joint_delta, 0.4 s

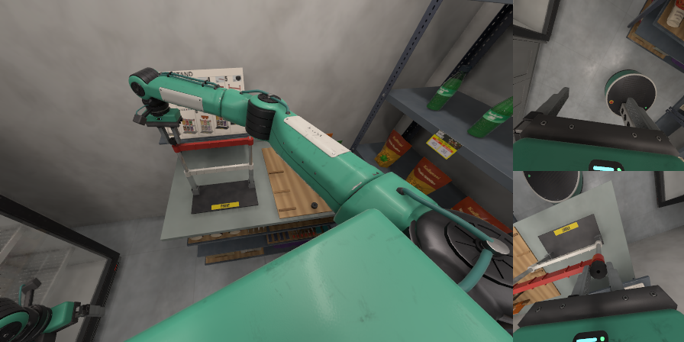R joints 87 0 -80 47 81 -95 -106, 740 32 1229, 0 1 -100, 45 90 0, 30. L joints 62 86 -102 124 63 -59 46, 344 439 987, 0 0 -100, 0 -100 0, 110. Torso joints 862. Base. Head -26 49. Camera 126 -30 1650, 59 -29 -75, -43 -90 0

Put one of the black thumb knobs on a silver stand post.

R494500499498496505499490 L500499500499501500500500 E501500
